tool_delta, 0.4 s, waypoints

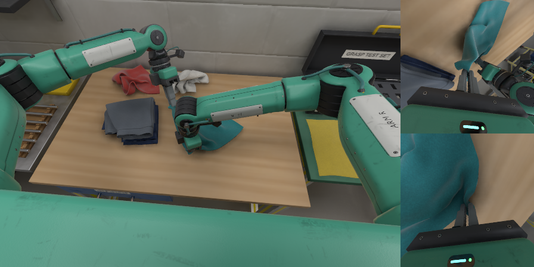R -37 625 338, -1 100 0, 36 0 -93, 6. L -98 505 457, 22 87 -44, 59 -48 -65, 5. Base. Head 5 57. Camera 1441, 0 84 54, 100 0 0

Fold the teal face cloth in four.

R503500496500500498501 L502500497500500500495 B500500500
